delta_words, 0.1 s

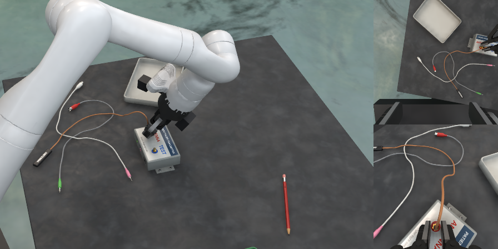R -43 992 1082, -44 86 25, 50 1 87, 15. L -229 723 1221, 0 100 0, 51 0 -86, 85. Camera 1903, 3 67 74, 100 -4 0

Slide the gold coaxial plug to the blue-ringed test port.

R left 2 near 2 cw 13 L right 0 tipaway 0
